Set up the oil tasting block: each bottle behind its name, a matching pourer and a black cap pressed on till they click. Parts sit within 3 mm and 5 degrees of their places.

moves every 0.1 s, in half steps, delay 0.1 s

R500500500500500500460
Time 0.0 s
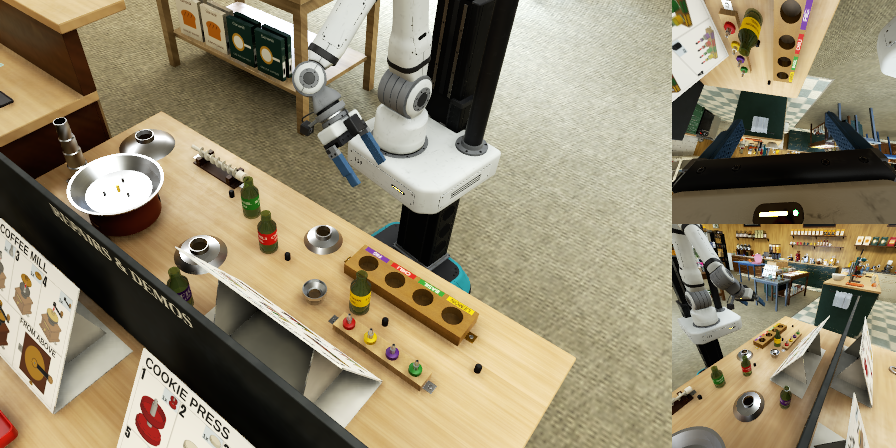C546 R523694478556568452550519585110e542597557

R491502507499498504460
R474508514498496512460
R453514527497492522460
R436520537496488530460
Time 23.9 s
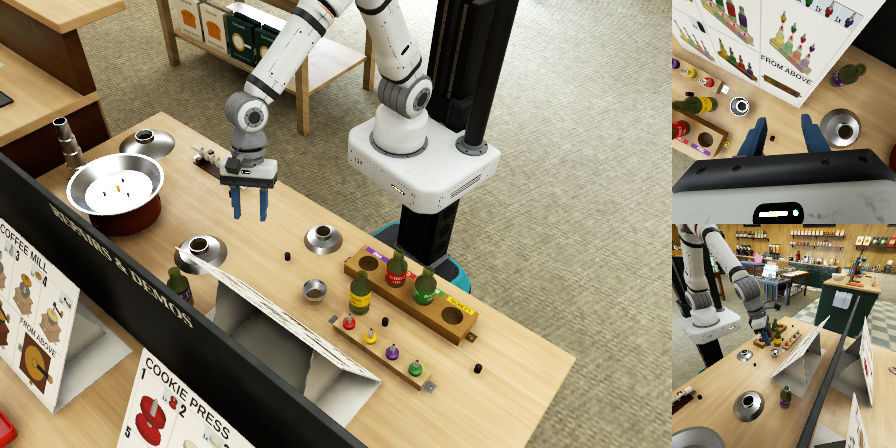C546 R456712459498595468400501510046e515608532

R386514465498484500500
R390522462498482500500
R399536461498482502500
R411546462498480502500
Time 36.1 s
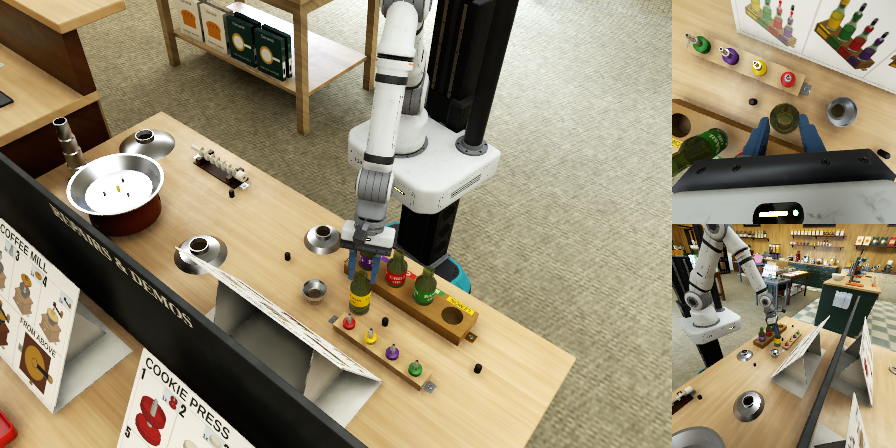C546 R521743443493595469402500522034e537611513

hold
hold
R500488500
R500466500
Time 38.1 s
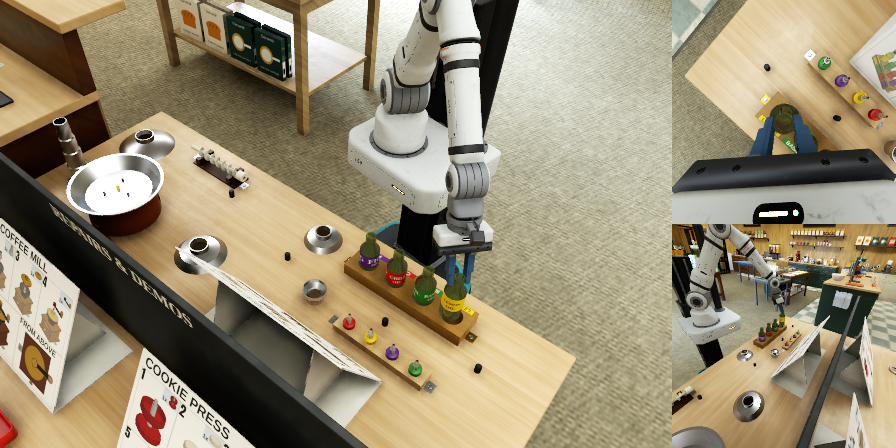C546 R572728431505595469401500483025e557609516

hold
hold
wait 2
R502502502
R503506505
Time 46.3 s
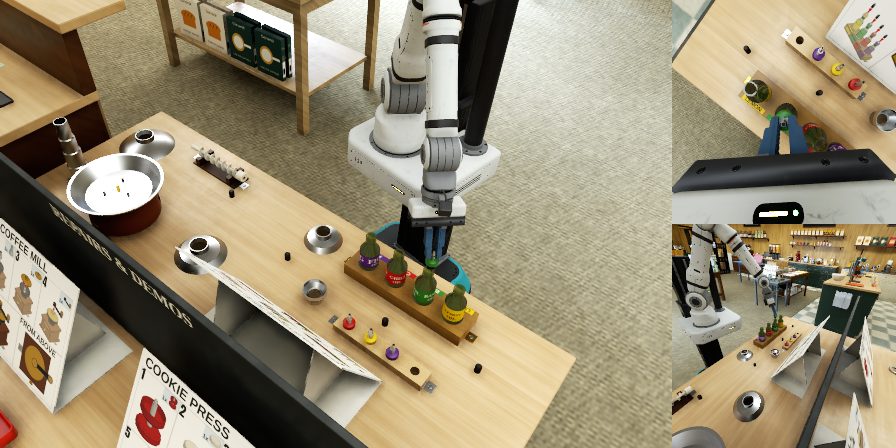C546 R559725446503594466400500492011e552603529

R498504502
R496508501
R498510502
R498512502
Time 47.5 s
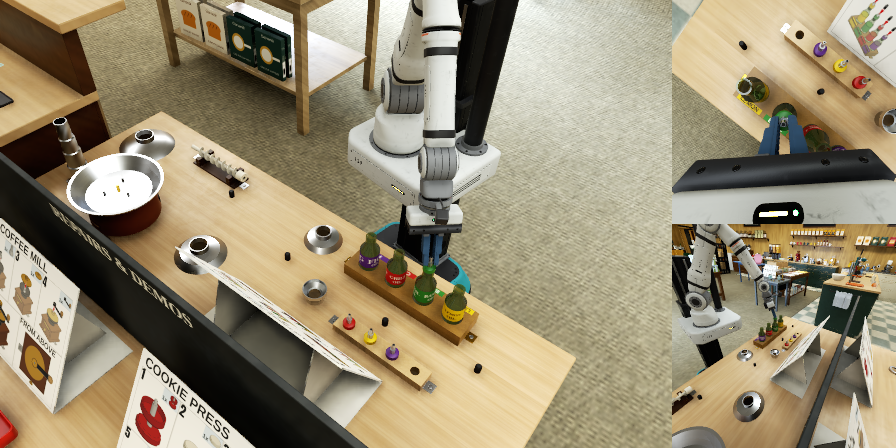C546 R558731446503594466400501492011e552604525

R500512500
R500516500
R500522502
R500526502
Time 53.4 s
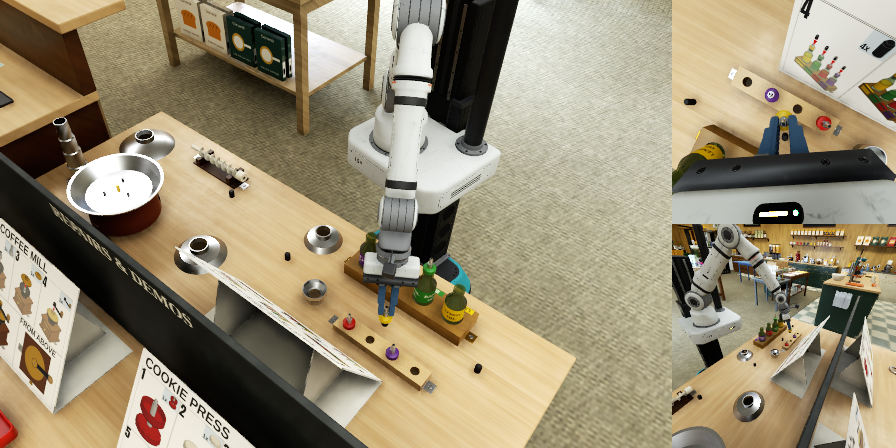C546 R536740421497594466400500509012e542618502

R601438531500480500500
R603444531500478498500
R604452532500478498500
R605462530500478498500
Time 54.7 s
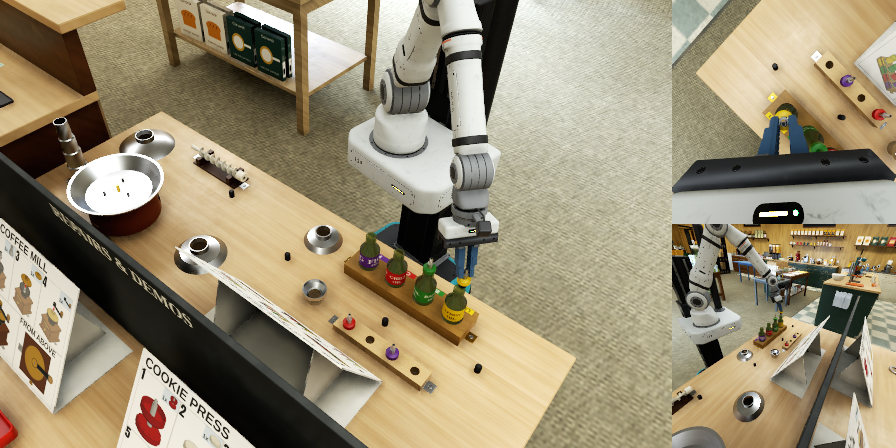C546 R574725433507594467402501481012e557607520

R498506500499500506500
R498510502
R498512502499500504500
R498512502
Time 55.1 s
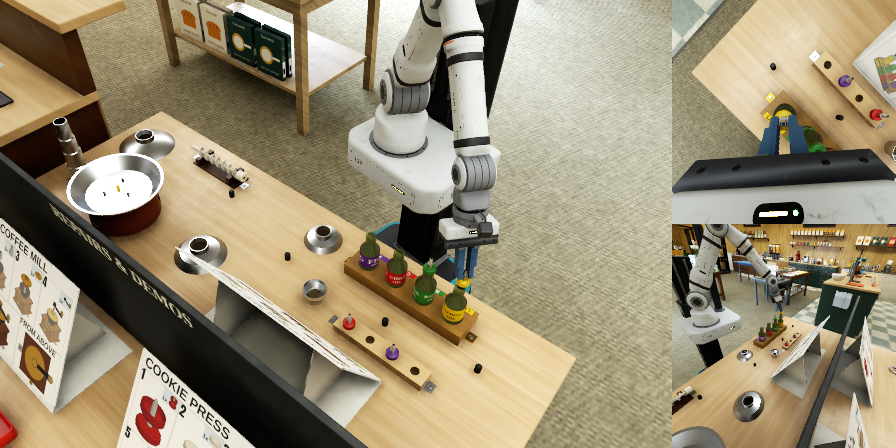C546 R574726433505594466402498481012e558607519

R500512500
R500512500
R500512500
R500512500
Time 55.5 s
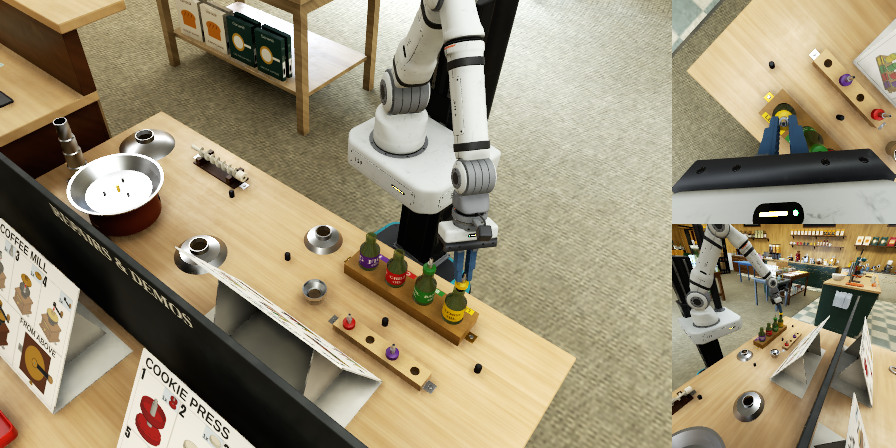C546 R574728433504594466402498481012e558608518

R500512500
R500512500
R500512500
R500512500
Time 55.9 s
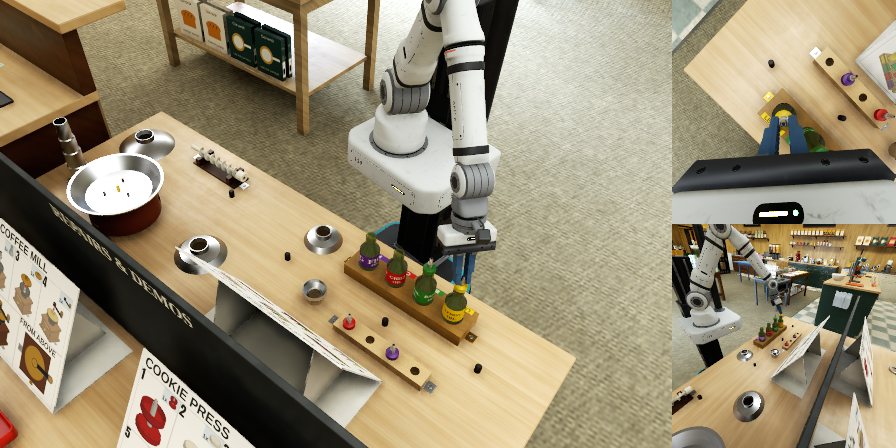C546 R574731433504594466402497481012e558609516

R500514502
R500518500
R500524500
R500528500
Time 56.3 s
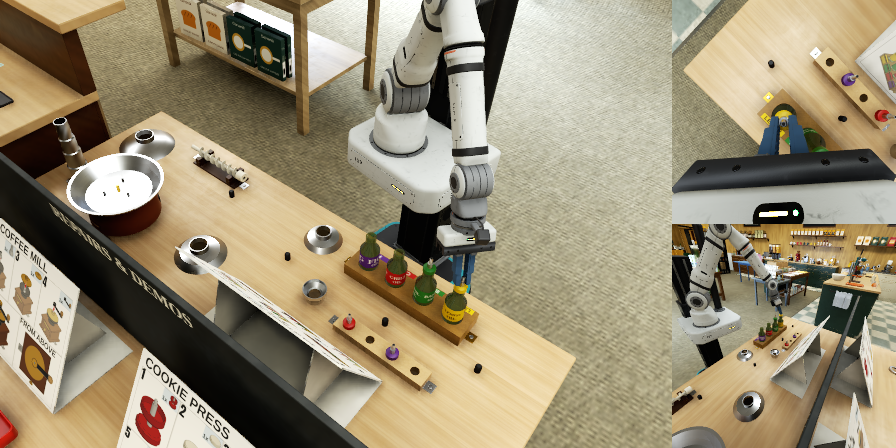C546 R574731433504594465402497481012e558609516

R498532500
R500502498500500500500
R500500500502500500500
hold
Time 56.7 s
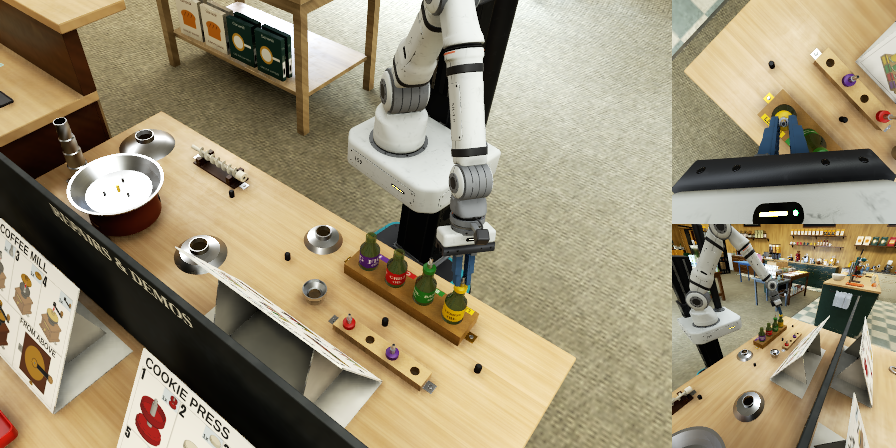C546 R574732433505593464402498481012e558609516

R500500502502500500500
hold
hold
R500500502502500500510
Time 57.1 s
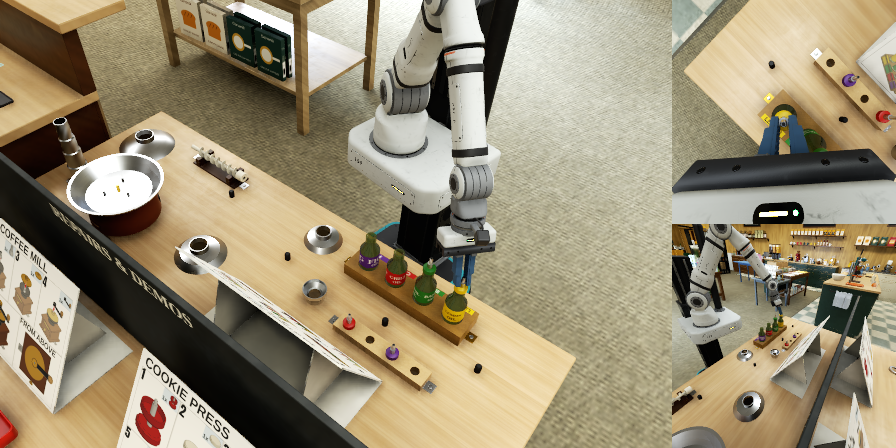C546 R574732433505594465402498481012e558609516

R498500502502500500509
hold
hold
R502498500500500502508
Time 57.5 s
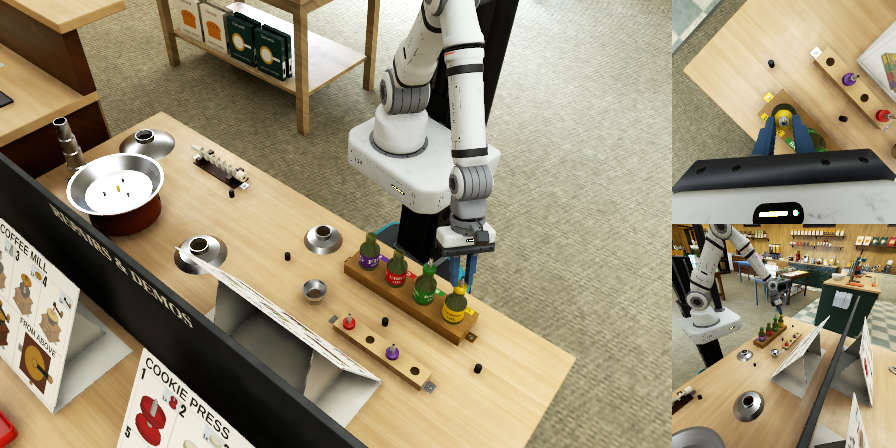C546 R574732433505594466402498481022e558609516

R502480500
R500460500
R495444491
R489442480502502498500
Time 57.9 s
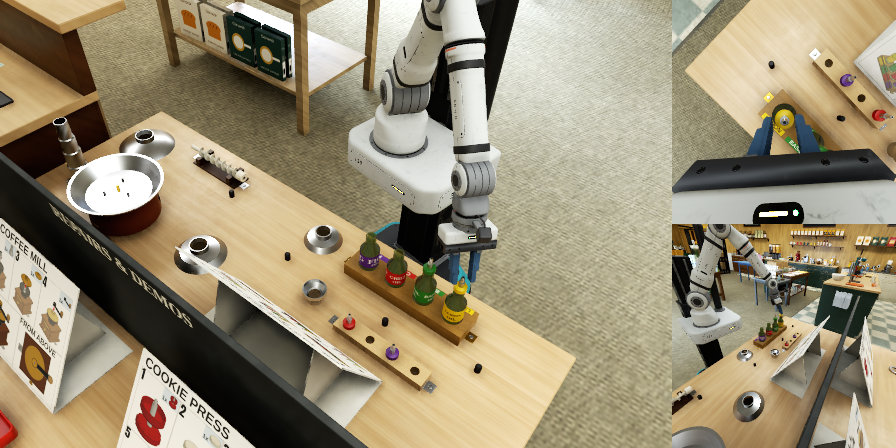C546 R574728433504594466402497481030e558608518

R474462460502506498500
R458490441502510498500
R441520433502514500500
R433538433502516500500
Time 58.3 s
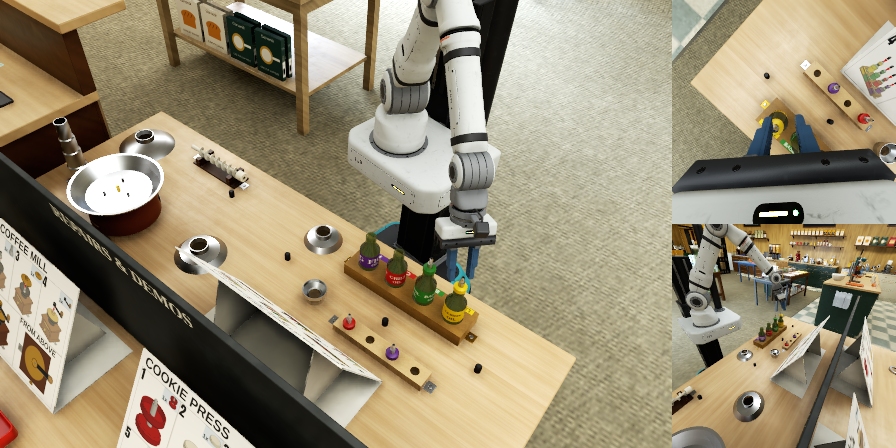C546 R569720426503594467401498485030e556608518

R428550443500516500500
R424558450500516500500
R423564460502516500500
R424568470502514500500
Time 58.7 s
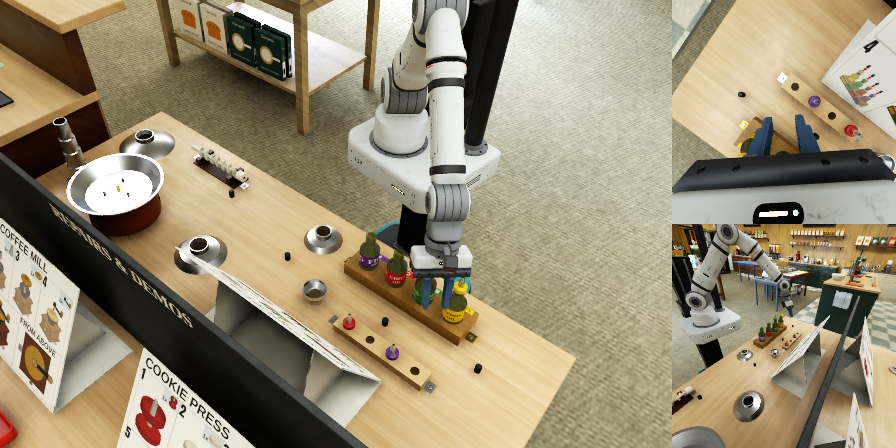C546 R555730414500595468400499495030e551616505

R430570480500512498500
R439572487500512498500
R456562494500508500500
R476548498
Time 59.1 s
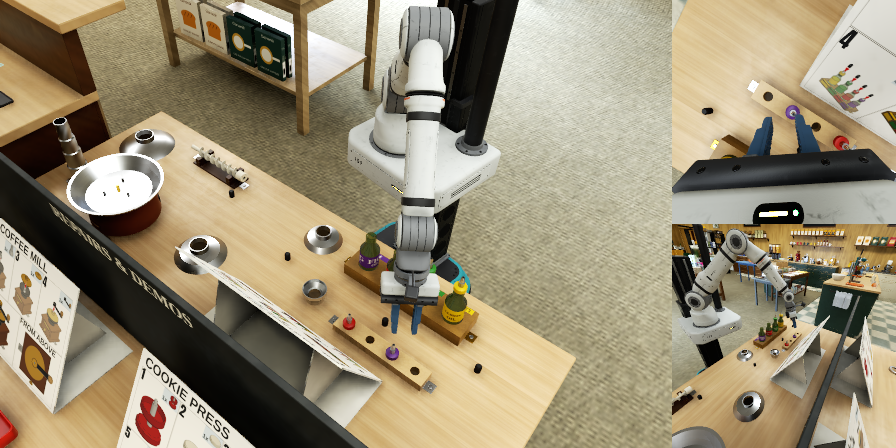C546 R541744409498595469400500505030e545625495

R492526501500502500500
R498510502500502500500
hold
hold
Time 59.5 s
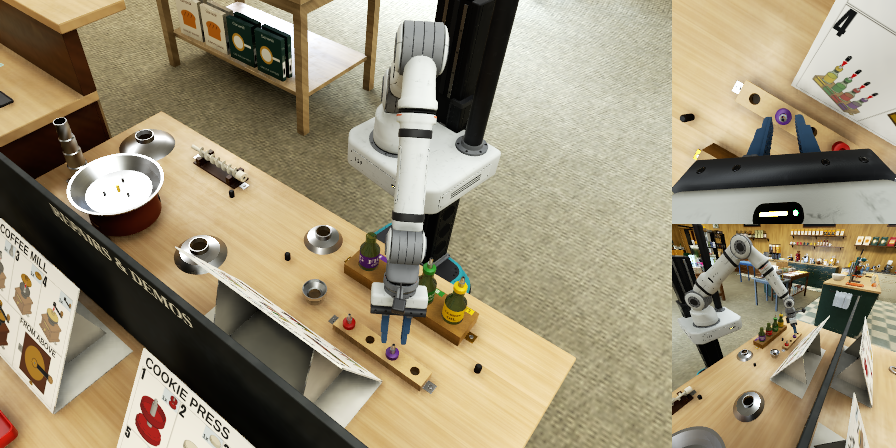C546 R538751409498595469400500507030e543628491

hold
R504512501
R506524501498498500500
R504534501
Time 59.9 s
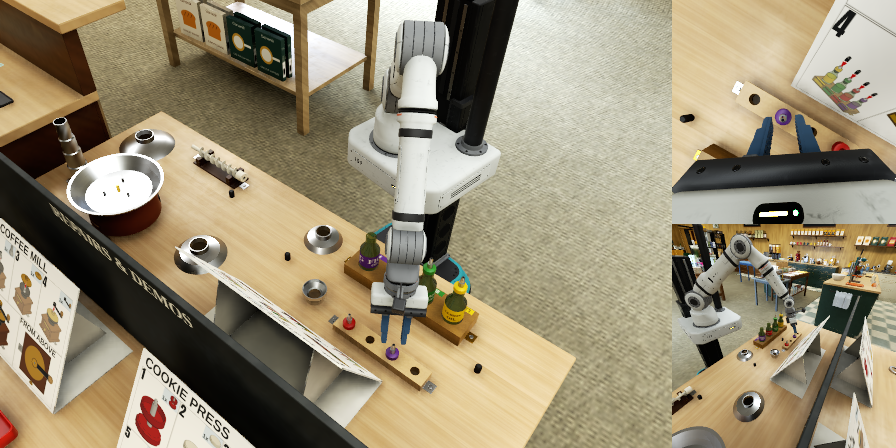C546 R538751409497595469400500507030e543628491

R502532502
R500530502
R500526502
R500516500
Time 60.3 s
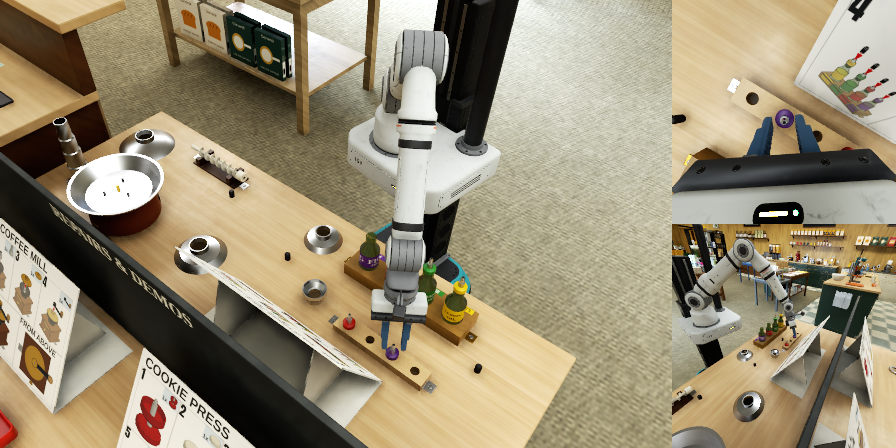C546 R538757409498595468400500506030e543632488

hold
hold
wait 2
R500500500500500500470
hold
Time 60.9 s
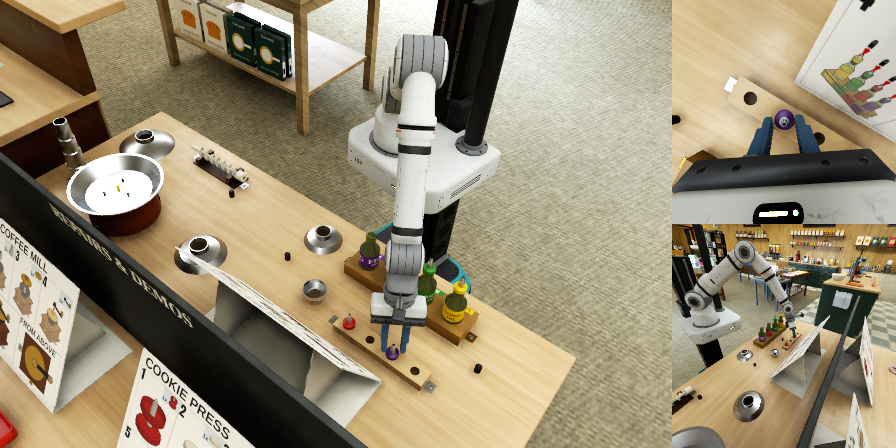C546 R538759409498595468400500506030e543633487

hold
hold
hold
hold
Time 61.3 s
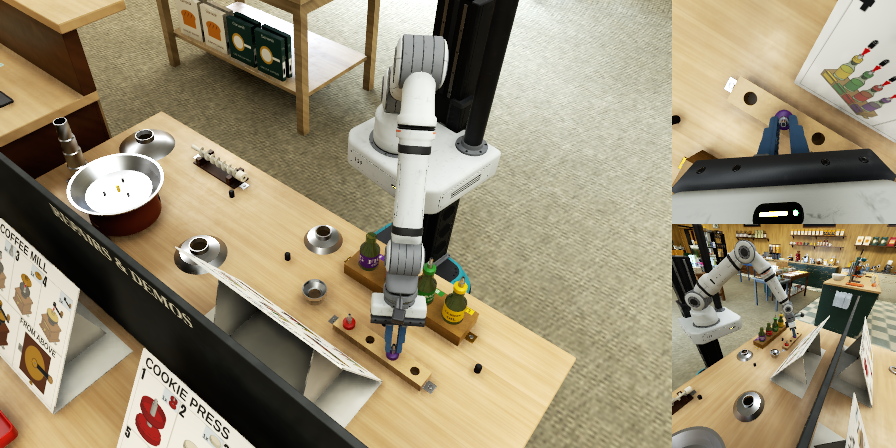C546 R538759409498595468400500506012e543633487

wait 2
R500486500
R500464500
R499438510500502500500
R496422530
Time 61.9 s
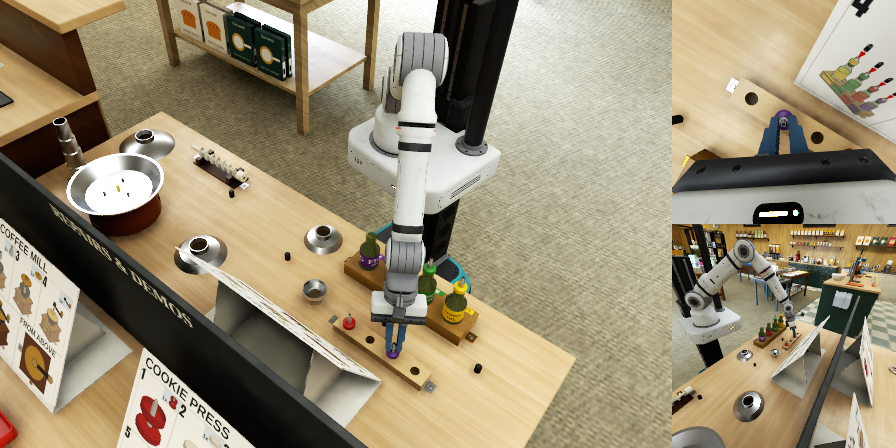C546 R538757409498595468400500506012e543631488

R490416553500502500500
R487420577500504500500
R484430593500506500500
R483440601500506500500
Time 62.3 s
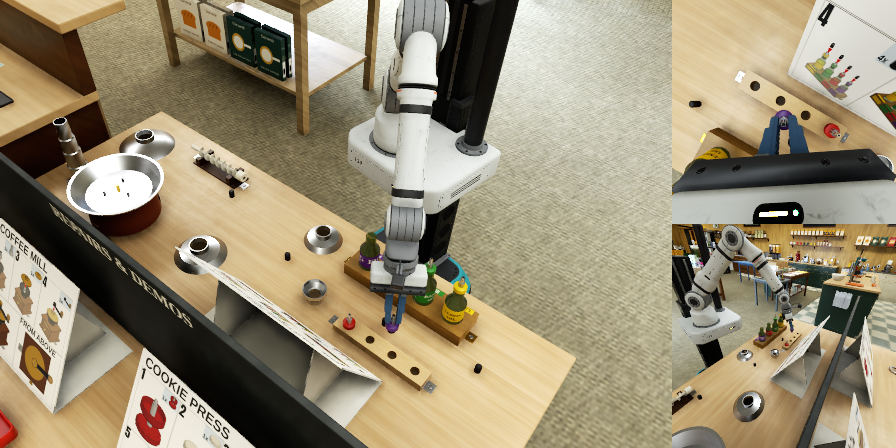C546 R537741418497595468400500508012e543619501

R482448605502506500500
R482452609502508500500
R480456610502510500500
R479462612500510500500
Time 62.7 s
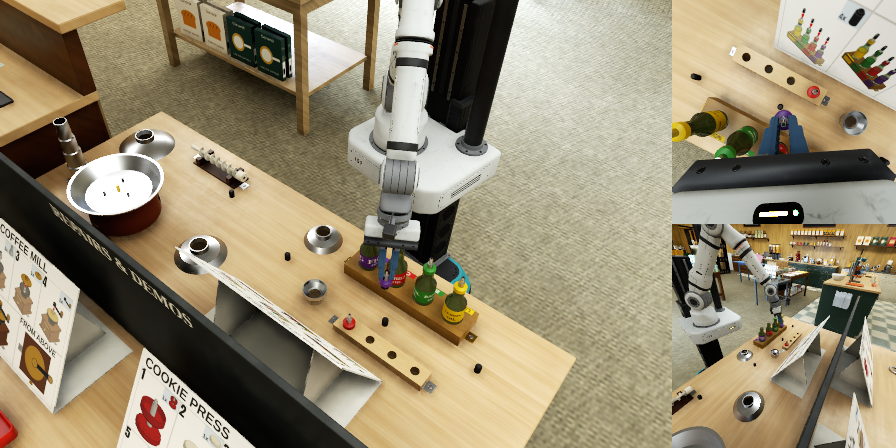C546 R533730439496595468401500513012e543607520

R479468612500510500500
R482476610502510500500
R484490595502510500500
R488508567502508500500
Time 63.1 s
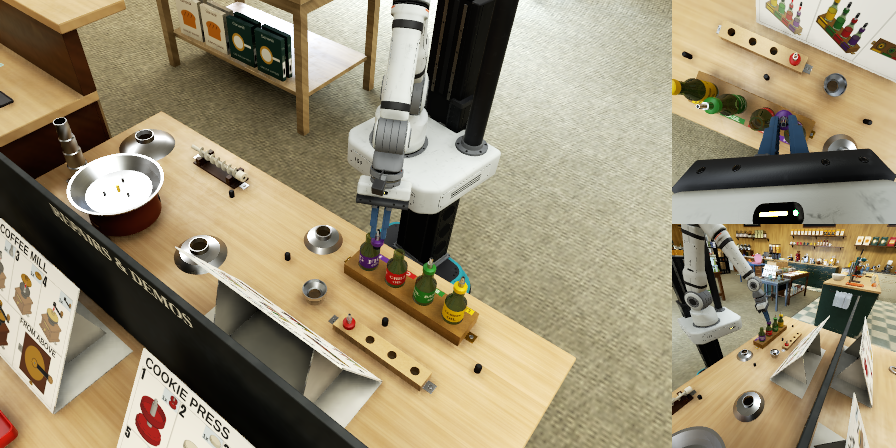C546 R529723461494595468402500520012e544599541

R492514537
hold
R499502504
hold
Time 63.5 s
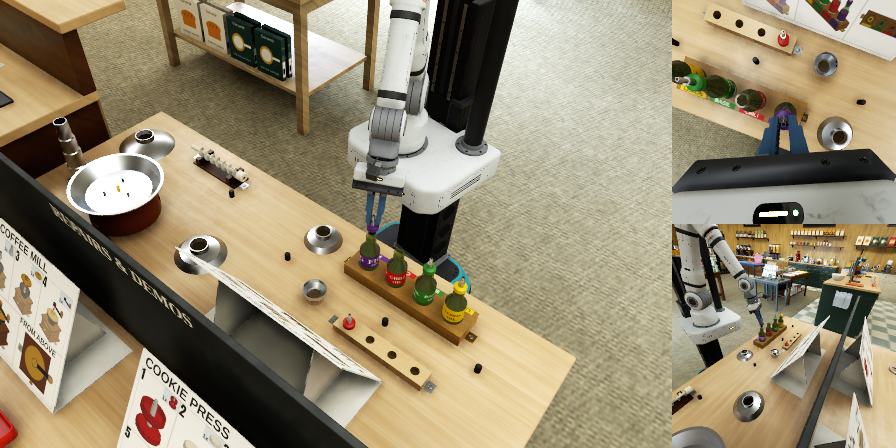C546 R527725471492595469403500523012e545598547

hold
R500502500
R500506500
R498510500
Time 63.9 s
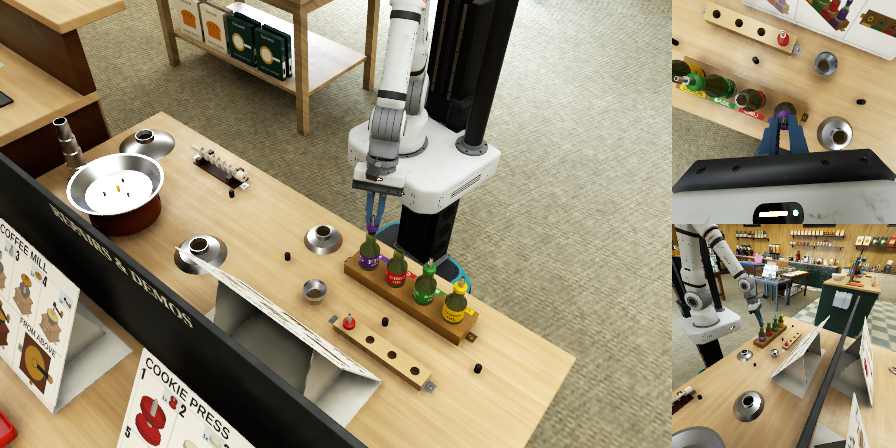C546 R527725471492595469403500523012e545598547

R498510500
R500510500
R500512502
R500512502
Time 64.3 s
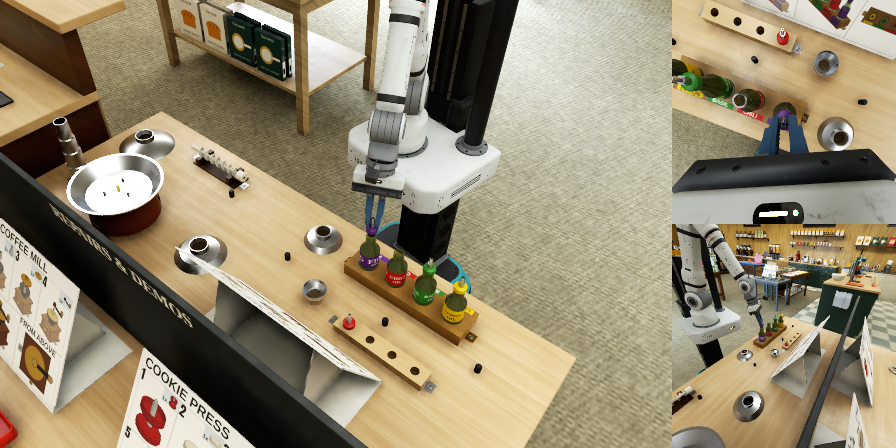C546 R527727471492595469403500523012e544598545

R500512500
R500512500
R500512500
R500512500
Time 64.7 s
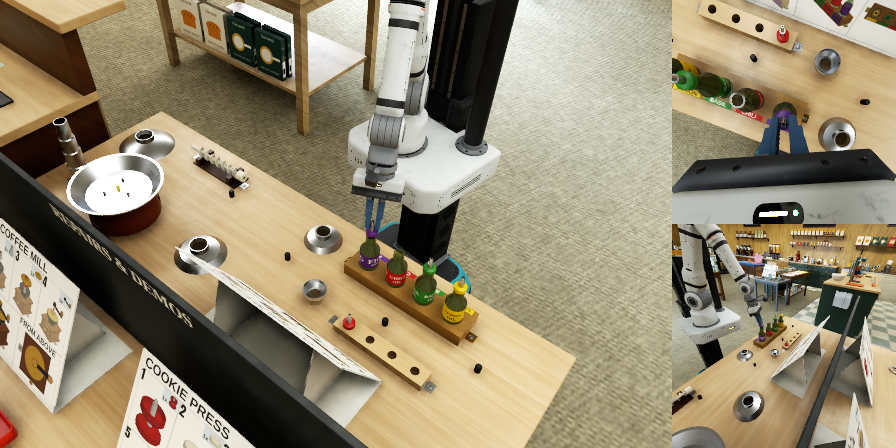C546 R527729471492595469403500523012e544599542

R500512500
R502512500
R500512502
R500518502
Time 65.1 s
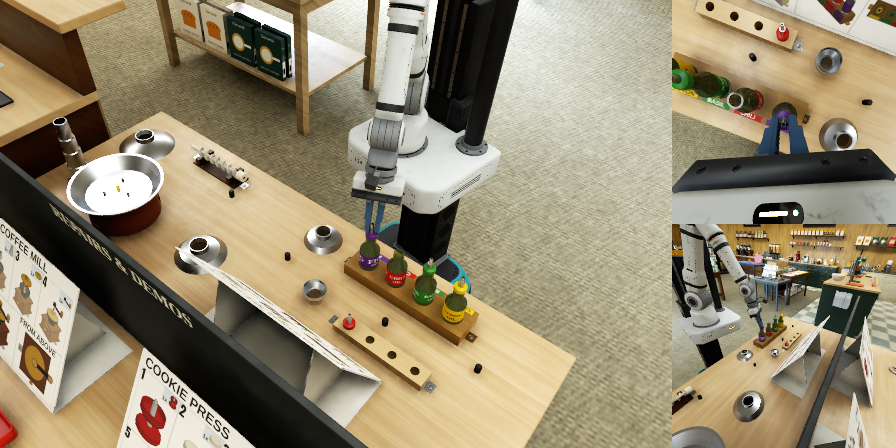C546 R527731471492595469403500523012e543599540

R500522500
R500526500
R500500498500500500500
R500498500502500498500
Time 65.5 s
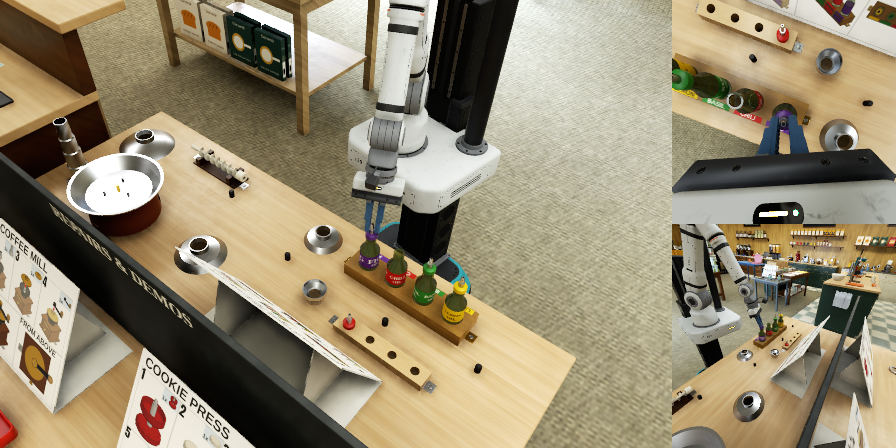C546 R527732471492594467403500523012e543600539

hold
hold
R500498500
hold
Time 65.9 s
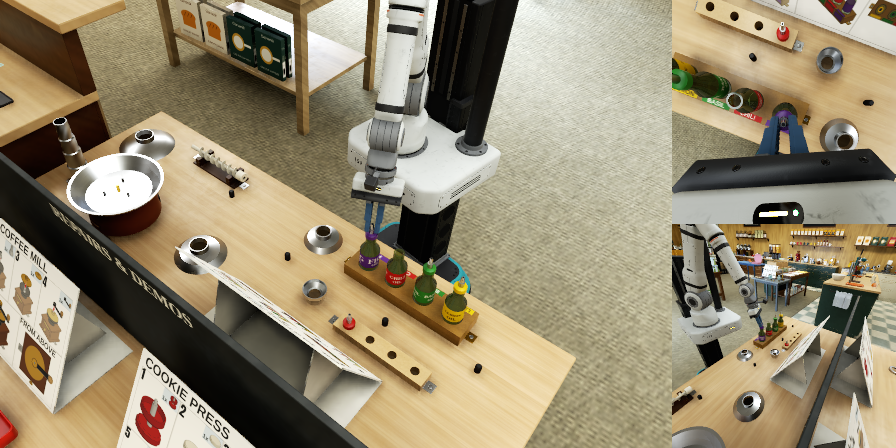C546 R527732471493595468403500523012e543600540

R500498500500500500510
R502498502502500500509
hold
hold
R500500500500500500508
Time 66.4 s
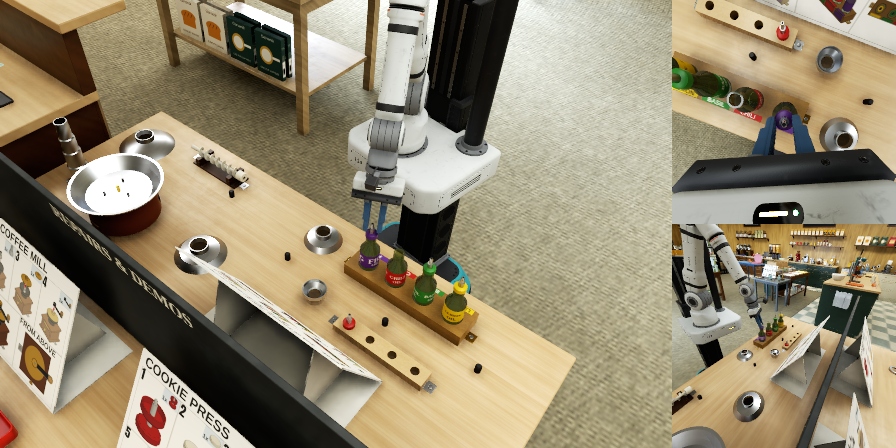C546 R527732471492595469403500523022e543599540

R500482500
R498460498
R494454485
R489468466
R481496435502502498500
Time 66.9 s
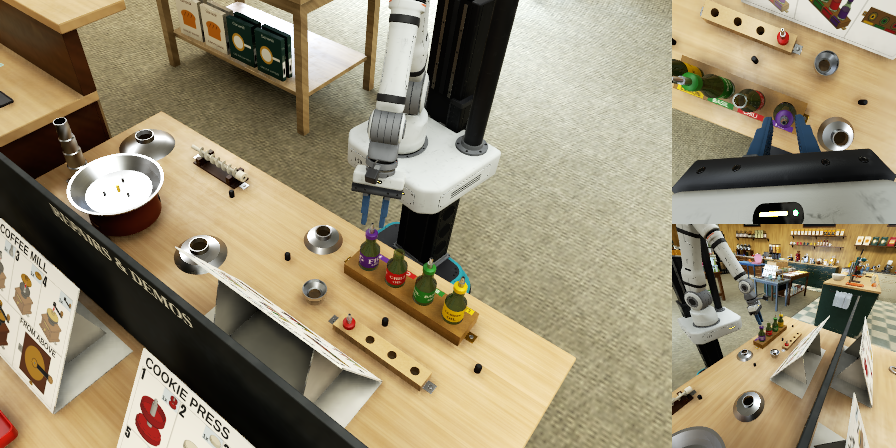C546 R527726470492595469403500523030e544598545

R475522411504502499500
R471542399
R469552394502500500500
R471560399502500500500
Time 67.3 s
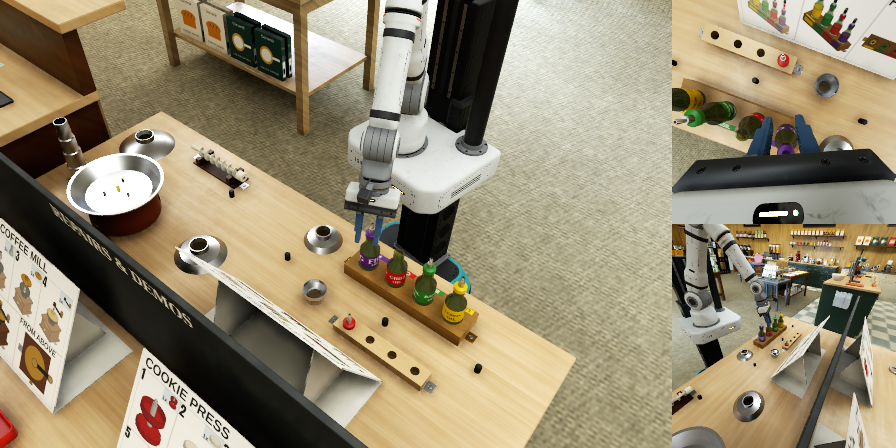C546 R522728454493595471403500524030e541603531

R472566403502502500500
R475576411502502498500
R479584426502500498500
R485582451
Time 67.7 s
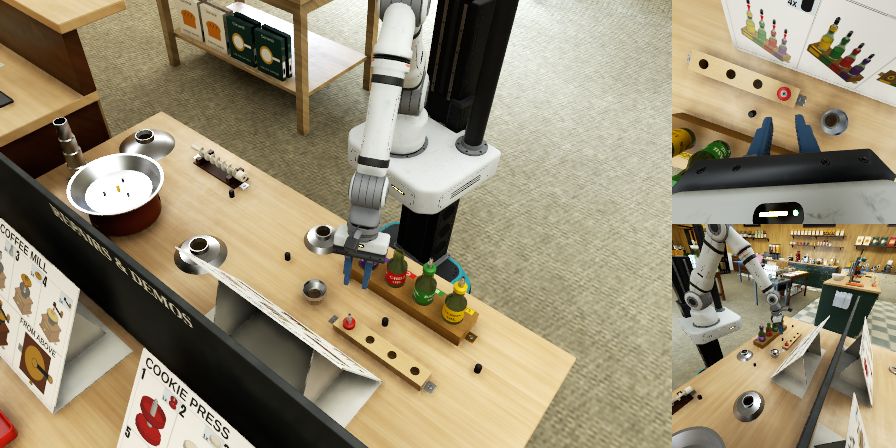C546 R517741435493596473403500525030e535614509

R493572477
R499556494
R502544500
R502526500
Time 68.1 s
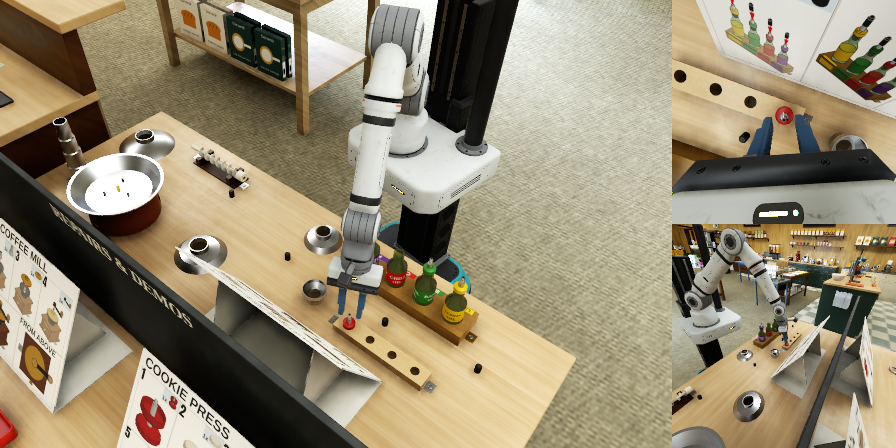C546 R515756428494596474403500524030e531625496

hold
R500500502
hold
hold
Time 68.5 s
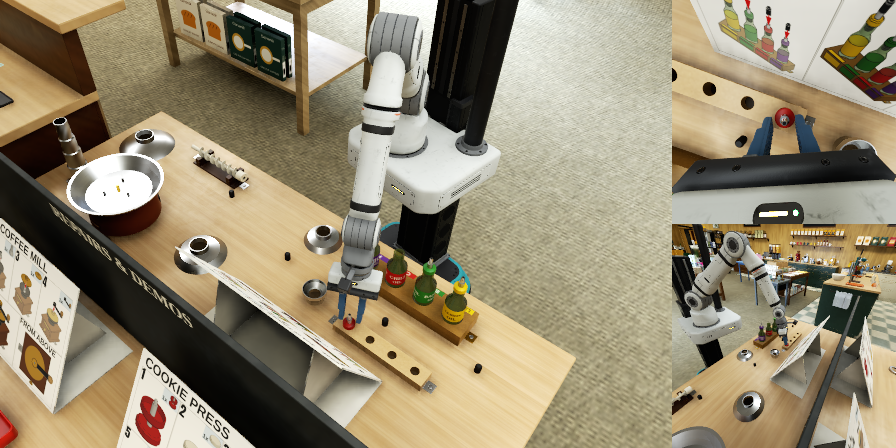C546 R515759428494596474403500524030e531627495

R498502498
R499502496500500500470
hold
R500500500
hold
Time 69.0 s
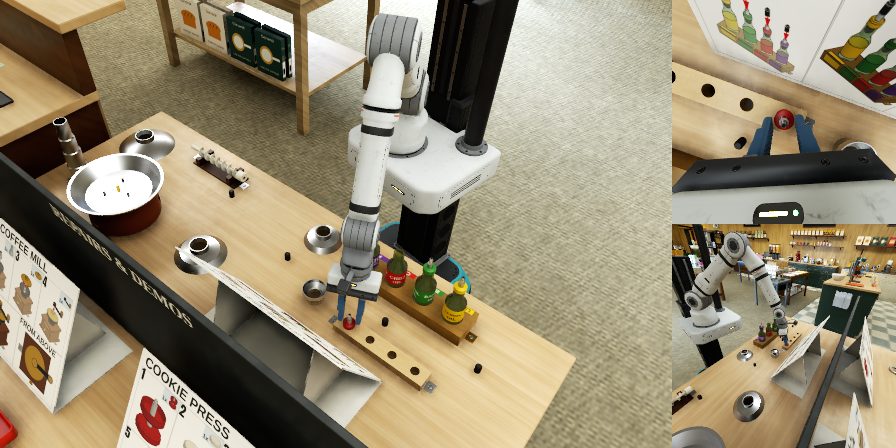C546 R515760427494596474403500524029e531627494

hold
hold
R500496500
R500480500
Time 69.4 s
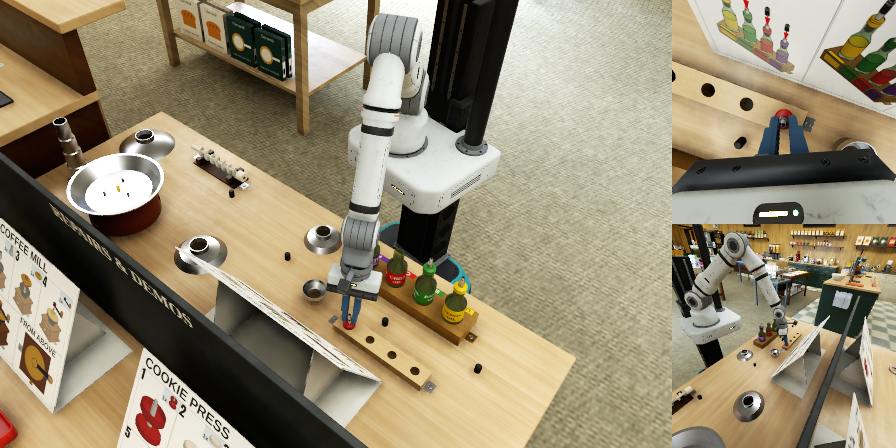C546 R515760428494596474403500524012e531627494

R502456500
R509430509
R517414519500498500500
R533410535500494500500
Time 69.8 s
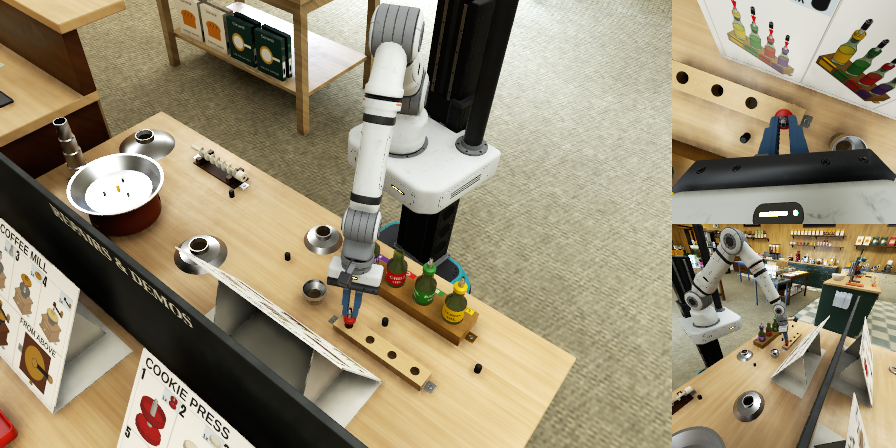C546 R515752428494596474403500524011e532623499

R545416549502492500500
R554426559502492500500
R559434563500490500500
R563442568500488500500
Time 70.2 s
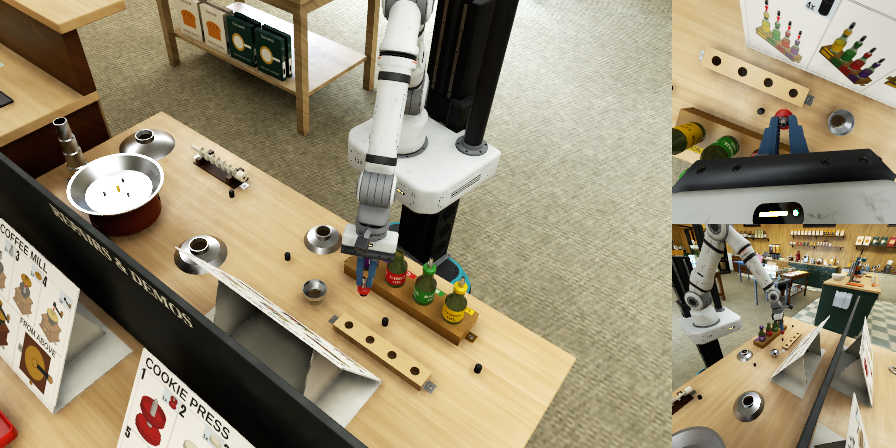C546 R523735437494596474402500520011e538611514

R566448570500486500500
R565460568502486500500
R559472563502486500500
R546492547500490498500
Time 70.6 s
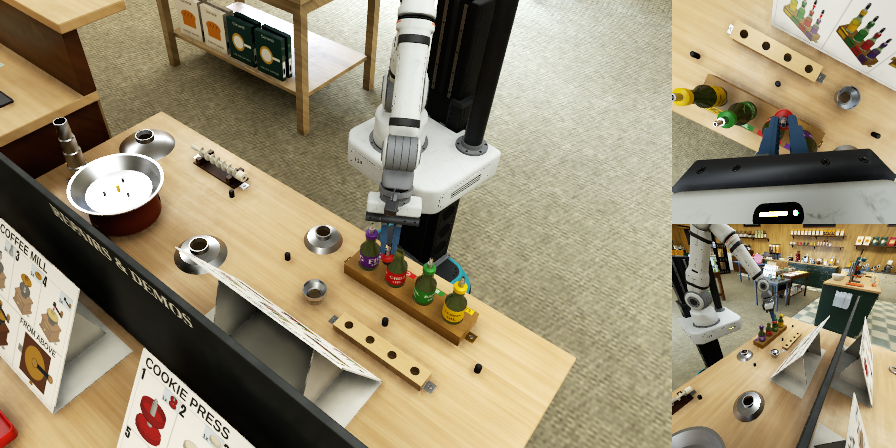C546 R536725451496596473401499511011e545602531

R530510531500494498500
R512514512
R504506503
hold
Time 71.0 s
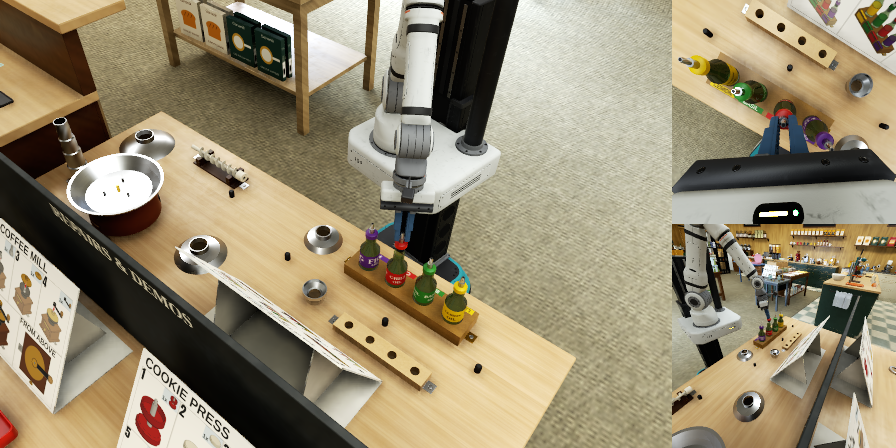C546 R543725458498596473400500506011e547600536

hold
R500500500
R500502502
R499506504
R497510504
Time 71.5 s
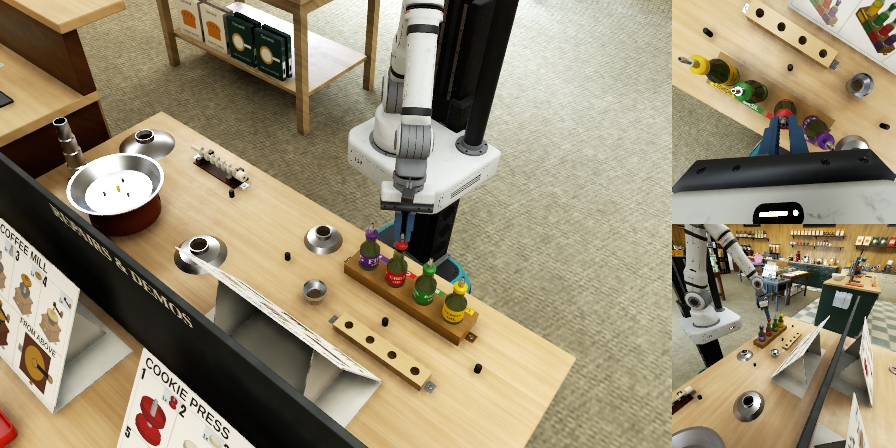C546 R543725458498596473400500506011e547600536

R498512502
R500512500
R502512500
R500512500
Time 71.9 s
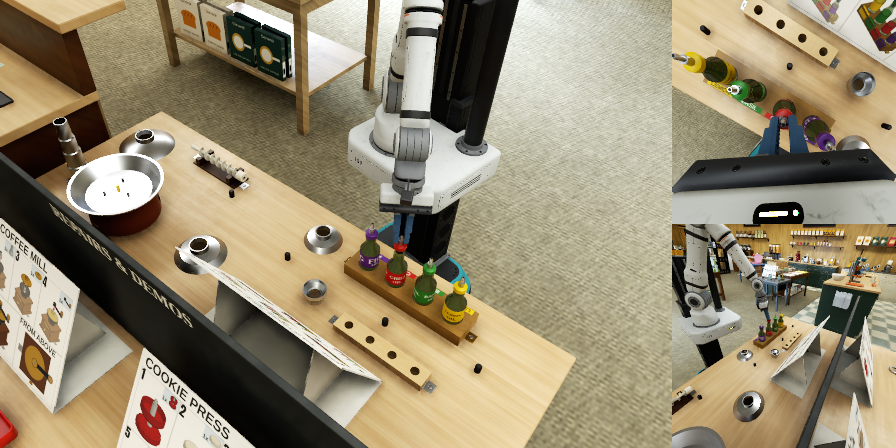C546 R543727458498596473400500506011e547601535

R500512502
R500512500
R500512500
R500512500
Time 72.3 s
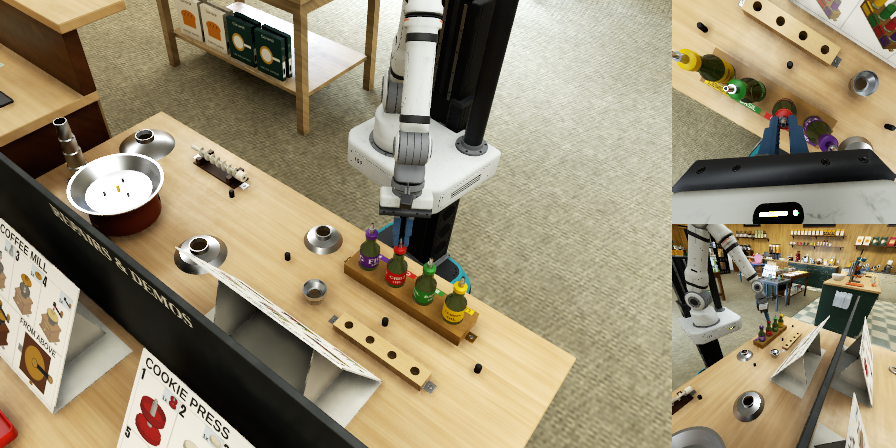C546 R543730459498596473400500506011e547601533

R500512500
R500510500
R500514500
R500518500
